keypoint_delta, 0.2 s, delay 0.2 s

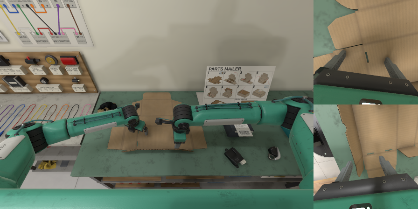R 96 619 299, -1 100 5, 0 -5 100, 73. L -116 723 403, 6 99 15, 93 0 -37, 107. Base. Head 0 50. Camera 738, 0 77 64, 100 0 0

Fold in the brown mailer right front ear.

R517506478474497547519503456 L497522498500502496491500499
